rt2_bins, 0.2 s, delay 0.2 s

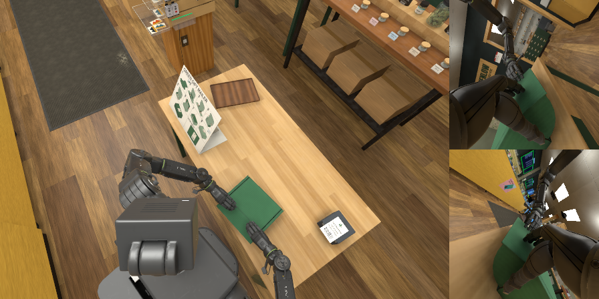R 323 -93 60, 33 44 -84, -14 90 41, 81, tips 13 -10 103, 17 82 106, 3 90 105, -11 90 102, -23 88 86. L 326 99 60, 31 -45 -84, 18 89 -42, 81, tips 13 11 103, 17 -82 106, 3 -89 106, -11 -90 102, -23 -87 86. Base. Camera 119 -78 1219, 31 31 -90, 72 -69 1

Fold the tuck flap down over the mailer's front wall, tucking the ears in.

0 123 122 134 104 130 119 1 128 128 128 128 128 128 128 128 128 128 128 128 128 128 128 127 129 130 140 128 133 1 128 128 128 129 127 128 128 128 128 128 128 128 128 128 128 128 128 128
